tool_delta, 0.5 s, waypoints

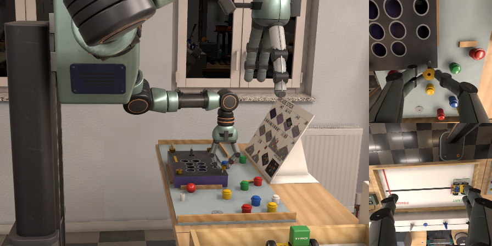R 136 115 797, 0 100 0, -12 0 99, 126, tips 0 -75 146, 12 74 147, -12 74 147. L 153 552 1684, 0 100 0, 100 0 1, 12, tips 0 15 144, 12 -14 146, -12 -16 146. Base. Camera 649, 1 23 97, 100 -2 0

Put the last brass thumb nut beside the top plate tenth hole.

R500500500 L516501505500500500488t500472485i500525488m500526487 B500500500
